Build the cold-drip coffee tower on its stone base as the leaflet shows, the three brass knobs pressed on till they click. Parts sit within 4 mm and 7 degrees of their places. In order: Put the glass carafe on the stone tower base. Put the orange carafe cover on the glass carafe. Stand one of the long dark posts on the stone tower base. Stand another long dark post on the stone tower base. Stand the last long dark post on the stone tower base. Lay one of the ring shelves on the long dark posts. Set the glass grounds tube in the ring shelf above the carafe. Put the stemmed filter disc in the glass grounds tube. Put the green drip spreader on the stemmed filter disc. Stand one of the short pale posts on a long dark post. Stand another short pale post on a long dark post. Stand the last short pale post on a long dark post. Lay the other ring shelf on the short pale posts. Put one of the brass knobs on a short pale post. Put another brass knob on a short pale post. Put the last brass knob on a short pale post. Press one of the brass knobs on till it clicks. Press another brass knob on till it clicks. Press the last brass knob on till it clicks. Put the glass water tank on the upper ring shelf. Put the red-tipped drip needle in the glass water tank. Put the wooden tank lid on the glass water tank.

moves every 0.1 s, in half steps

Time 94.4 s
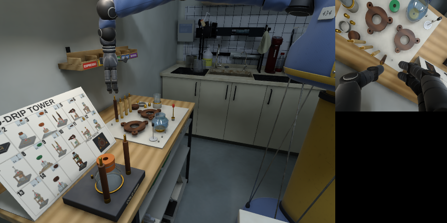C524 R428566479500600501516501401036t500470676i515529678m485528678e521444525

R480528563
R490544535
R497544514500502502500
R502530502500502502500
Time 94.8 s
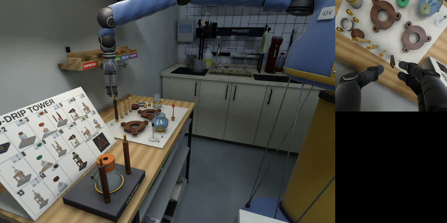C524 R426575486500600501515501401036t500470676i515529678m485528678e521450526

R504514498
hold
hold
R504496498
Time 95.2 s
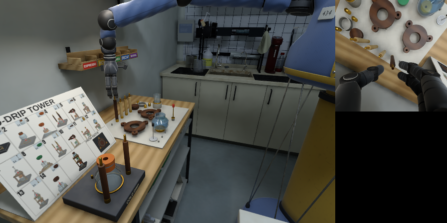C524 R426576486500600501515501401036t500470676i515529678m485528678e521451527

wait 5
R504494498
hold
hold
hold
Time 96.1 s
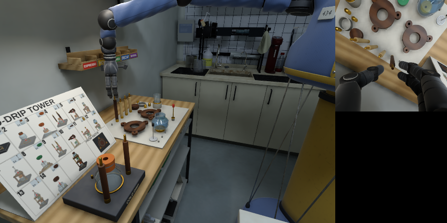C524 R426576486500600501515501401036t500470676i515529678m485528678e521451527

R504508498t500504500i500494500m500495500
R504520498
R504532498t500504500m500495500
R502538498t500504500i500494500m500495500
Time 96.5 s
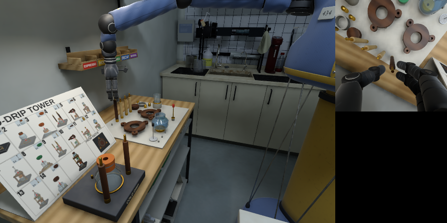C524 R426581486500600501515501401027t500474676i515523678m485524678e521454526

R502538498t500504500i500494500m500495500
R502530498t500504500i500494500m500495500
R504516498t500504500i500494499m500495500
R504502498t500504500i500494499m500495500
